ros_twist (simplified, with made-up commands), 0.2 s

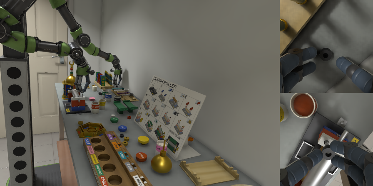R 225 -158 140, -1 -1 -100, -80 -59 1, 10, tips 0 -13 146, 12 14 147, -12 14 147. L 642 402 35, -1 -1 -100, 80 60 -1, 27, tips 0 22 146, 12 -21 147, -12 -21 147. Base. Camera 19 -1300 456, 44 86 -26, 90 -43 10

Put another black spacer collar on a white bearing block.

right_twist: {linear: {x: 0.001, y: -0.001, z: -0.012}, angular: {x: 0.00, y: 0.00, z: 0.00}}
right_gripper: {position: 0.000}
right_thumb: {thumb_x: 0.000, thumb_y: 0.000, thumb_z: 0.000}
right_index: {index_x: 0.000, index_y: -0.008, index_z: -0.003}
right_middle: {middle_x: 0.000, middle_y: -0.005, middle_z: -0.002}
left_twist: {linear: {x: 0.001, y: -0.002, z: -0.020}, angular: {x: 0.00, y: 0.00, z: 0.00}}
left_gripper: {position: 0.027}
left_thumb: {thumb_x: 0.000, thumb_y: 0.000, thumb_z: 0.000}
left_index: {index_x: 0.000, index_y: 0.000, index_z: 0.000}
left_middle: {middle_x: 0.000, middle_y: 0.000, middle_z: 0.000}
cmd_vel: {linear: {x: 0.000, y: 0.000}, angular: {z: 0.00}}
